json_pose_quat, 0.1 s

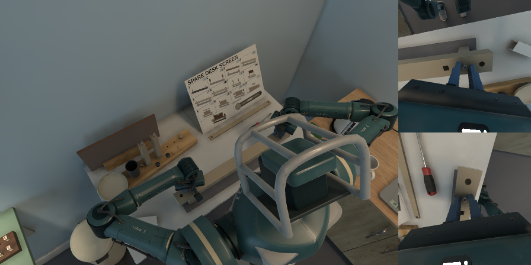R 307 -360 138, 0 0 -100, -92 -38 0, 20. L 314 111 138, 0 0 -100, 37 93 0, 19. Base. Camera -21 291 1220, 42 -29 -86, -56 -83 0
{"right": {"position": [0.307, -0.360, 0.138], "rotation": [0.002, -0.831, 0.556, 0.001], "gripper": 0.020}, "left": {"position": [0.314, 0.111, 0.138], "rotation": [0.001, -0.189, -0.982, 0.001], "gripper": 0.019}, "base": [0.000, 0.000, 0.000]}

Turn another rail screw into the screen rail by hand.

{"right": {"rotation": [0.002, -0.941, 0.339, -0.002]}, "left": {"rotation": [0.001, 0.054, -0.999, 0.001]}}
